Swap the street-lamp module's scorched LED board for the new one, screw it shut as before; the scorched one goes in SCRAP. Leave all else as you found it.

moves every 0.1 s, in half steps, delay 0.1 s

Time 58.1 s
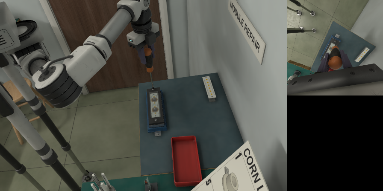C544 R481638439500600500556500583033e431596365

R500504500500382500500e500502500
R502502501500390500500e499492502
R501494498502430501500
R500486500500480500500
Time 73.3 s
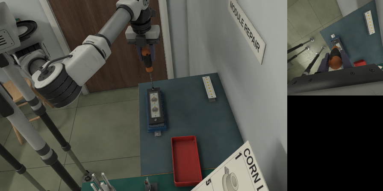C544 R481638439500600500600500500033e431596365

R501504498500380500500
R501504498500380500500e502502501
R500504500500380500500e500498500
R500504500500382500500e502502501
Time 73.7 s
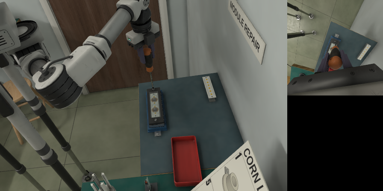C544 R481638439500600500564500576033e431596365

R500504500500382500500e499494502
R502504501500380500500
R502502501500388500500e499492502
R502494501500430500500e495476503
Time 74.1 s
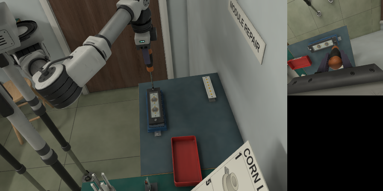C544 R482638439500600500485500599033e431595365

R500486500500482500500
R498486499500542500500
R498492499500590500500
R500498500499614502500e490472503
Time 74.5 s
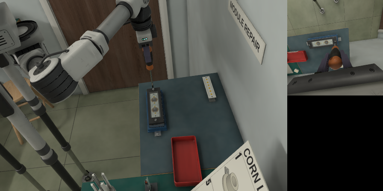C544 R481636439500600500497500600033e429592365

R500500500499618502500
R500500500500616500500
R498498499498616499500e493484502
R498498499500618500500e497494500
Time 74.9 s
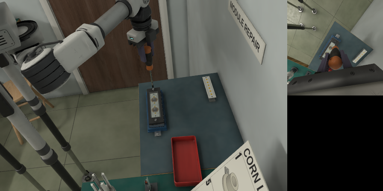C544 R481636439500600500581500559033e427584366

R499500502500618500500e501504498
R500500500500618500500e503506500
R499500502500616500500e503506500
R500500500500616500500e500500500
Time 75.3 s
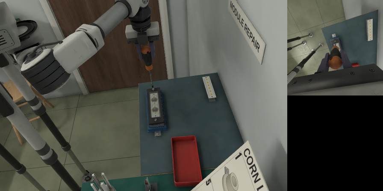C544 R481636439500600500599500487033e427585366

R500500500500618500500e500498503
R500500500499618502500e500496503
R500500503499618502500e500494503
R500500503500616500500e502498501
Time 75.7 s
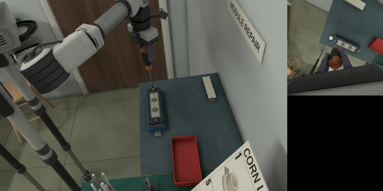C544 R481636439500600500545500411033e427584366

R500500500498616499500e500500500
R500498500500618500500e503508500
R500498500500618500500e502502501
R503500500499618502500e499492502
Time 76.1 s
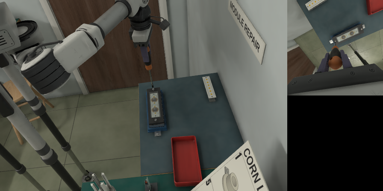C544 R481636439500600500461500408033e427585366

R501500498499618502500e504504501
R500500500500618500500e500500500
R500500500500610500500e501506498
R500500500500570500500e504512498
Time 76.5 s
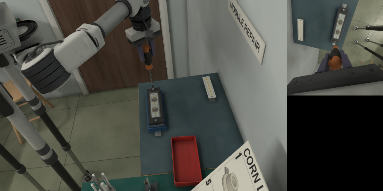C544 R482636439500600500409500459033e427584366

hold
hold
R500498500500500500500
R500500500
R500508500
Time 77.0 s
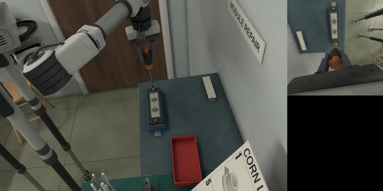C544 R482636439500600500402500479033e428586366

R500518500500492500500
R500514500500452500500
R499506502500408500500
R499504502500386500500e517546495
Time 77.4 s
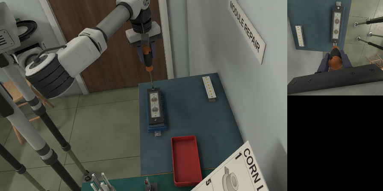C544 R481638439500600500415500448033e429590366

R500504500500382500500
R500504500502382501500e505520497
R498504499502382501500e500508497
R498504499500380500500
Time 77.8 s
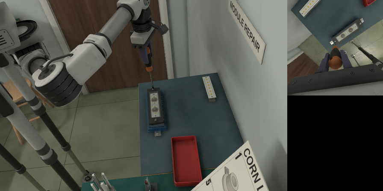C544 R481638439500600500484500401033e431595365

R498504499500380500500e498502499
R498504499500382500500
R498504499500382500500e496492499
R500504500500380500500e498498499
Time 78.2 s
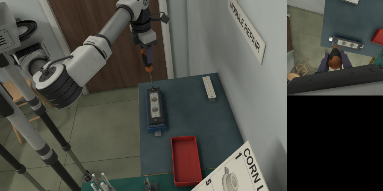C544 R481638439500600500565500424033e431596365

R500504497500380500500e496494499
R501504498500382500500e498500499
R501504498500382500500e500506497
R500504500500380500500e500498500
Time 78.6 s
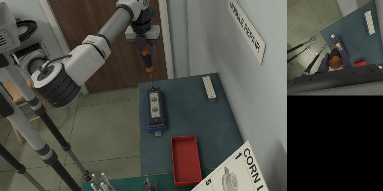C544 R481638439500600500600500500033e431596365

R500504500500380500500
R500504500500382500500e500500500
R503504500500382500500e500500500
R503504500500380500500e500500500
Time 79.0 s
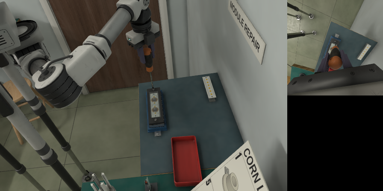C544 R481638439500600500565500576033e431596365

R502504501500380500500e500498500
R502504501500382500500e503506500
R500504500500390500500e497492500
R500504500500428500500
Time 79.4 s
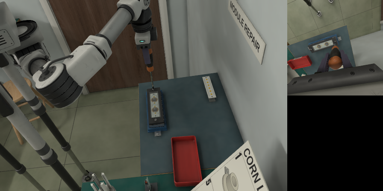C544 R482638439500600500486500599033e431595365

R500504500500472500500
hold
hold
R507472495503512500505
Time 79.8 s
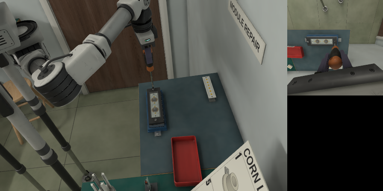C544 R482638439500600500474500597033e431595365

R516446487503530500500e488464503
R543456471506554502500
R575486457509574502500
R592506448512582504500
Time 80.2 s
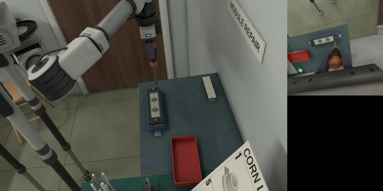C544 R491630433500600505510495599033e430590366

R593510446511584506500
R592510448509584507500
R592510448508582509500
R593512446510582510500
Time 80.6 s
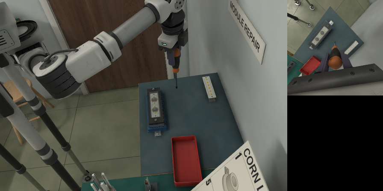C544 R511632422499599513566491574033e434591369

R593516446509582512500
R590528451509580512500
R584542454507574513500
R570562456506564512500
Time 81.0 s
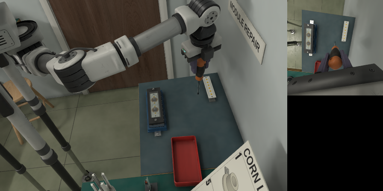C544 R530637412499598521597495525033e444595377

R555574456505552509500
R530568449503530505500
R511556440
R501548437
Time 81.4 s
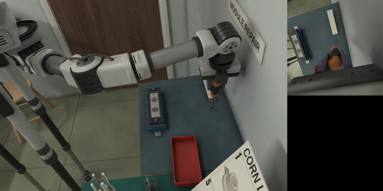C544 R538649403500597524600500500034e448602379

R498556438499500502500
R499568446
R500576452
R500582462
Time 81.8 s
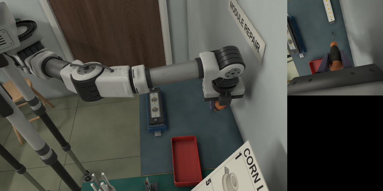C544 R537658389500597525600500499033e447607377

R498572458
R498570460
R499572469
R500564477
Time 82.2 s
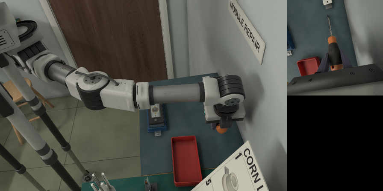C544 R538676380500597525600500500033e448617378

R500552484
R500536490
R501524493498500499522
R501510496
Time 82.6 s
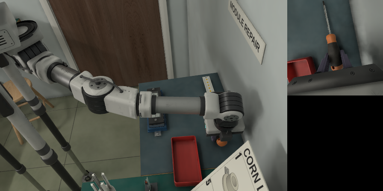C544 R538685377500597525600500500033e449622379

R500504497
hold
hold
hold
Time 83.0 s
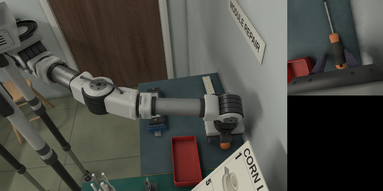C544 R538686377500597524600500500055e449622379

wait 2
R500490500
R500480500
R500466500
R499456504499504502514
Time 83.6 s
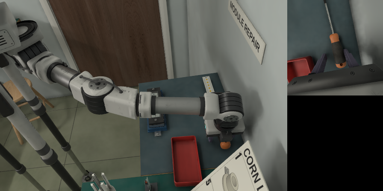C544 R538683377500597524600500500055e448620378

R485442519493522505500
R467436532485544509500e456440453
R455454541480564510500
R451478546477574510500
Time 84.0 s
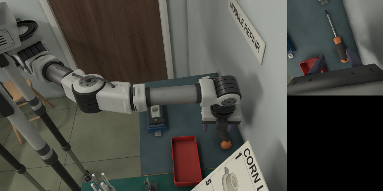C544 R533671382501599517597503478069e441609370

R452492549478580508500
R452492549479582504500
R450492547477582500500
R450492547477580497500
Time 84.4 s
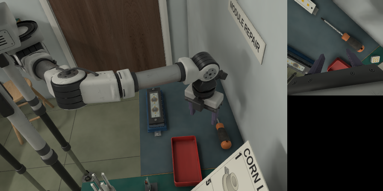C544 R524669390501600502574500433069e435601367

R453494547477580494500
R451494546477582490500
R451492546478580485500e501472511
R452490549478580483500e506498505
